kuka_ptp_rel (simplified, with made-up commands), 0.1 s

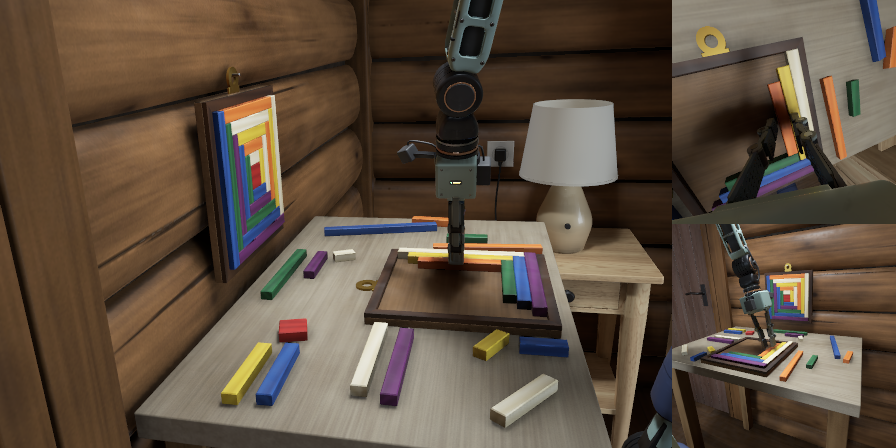R joints -4 45 -17 122 -18 12 8, 417 -151 55, 0 -27 -96, 2 -96 27, 26. Torso joints 442. Base. Camera 375 802 403, 24 -92 -30, -97 -24 -5

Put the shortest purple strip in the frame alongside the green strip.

PTP_REL {A1 1.82, A2 -0.31, A3 1.83, A4 -1.68, A5 -1.00, A6 2.14, A7 -2.64}
